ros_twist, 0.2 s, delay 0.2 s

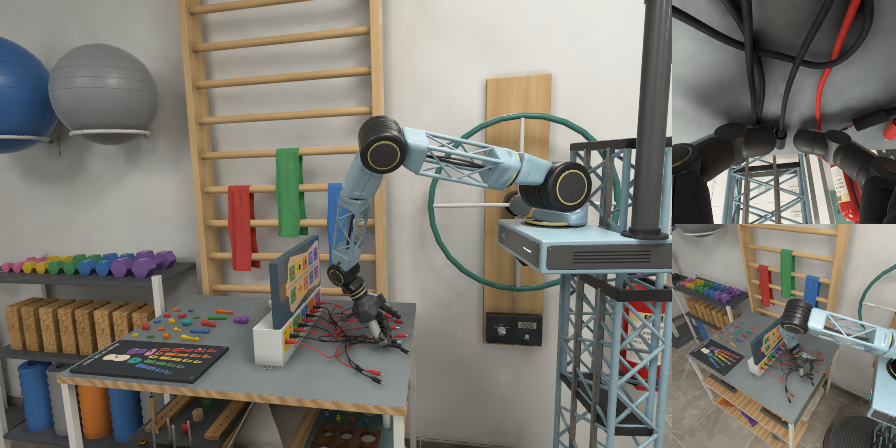R 515 -108 808, -51 -3 -86, -12 -99 10, 14, tips 0 -19 157, 30 125 157, 0 18 160, -30 124 157. Camera 542 1211 1394, 10 -98 -15, -99 -10 -4

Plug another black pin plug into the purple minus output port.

twist: {linear: {x: -0.005, y: 0.004, z: -0.007}, angular: {x: 0.00, y: 0.00, z: 0.00}}
gripper: {position: 0.020}
thumb: {thumb_x: 0.000, thumb_y: -0.007, thumb_z: 0.002}
index: {index_x: 0.000, index_y: 0.000, index_z: 0.000}
middle: {middle_x: 0.000, middle_y: 0.000, middle_z: 0.000}
ring: {ring_x: 0.000, ring_y: 0.000, ring_z: 0.000}
